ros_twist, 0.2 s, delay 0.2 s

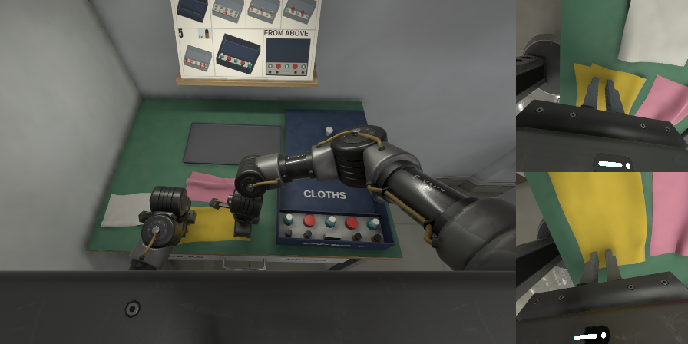R 356 56 23, 0 13 -99, 100 -2 0, 14. L 357 235 22, 0 7 -100, 100 -2 0, 14. Base. Head 0 60. Camera 117 0 787, 50 0 -87, 0 -100 0

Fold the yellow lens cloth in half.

right_twist: {linear: {x: 0.009, y: 0.001, z: -0.010}, angular: {x: 0.00, y: 0.00, z: 0.00}}
right_gripper: {position: 0.014}
left_twist: {linear: {x: 0.021, y: 0.000, z: -0.012}, angular: {x: 0.00, y: 0.00, z: 0.00}}
left_gripper: {position: 0.014}
cmd_vel: {linear: {x: 0.000, y: 0.000}, angular: {z: 0.00}}
head: {pan: 0.00, tilt: 0.00}
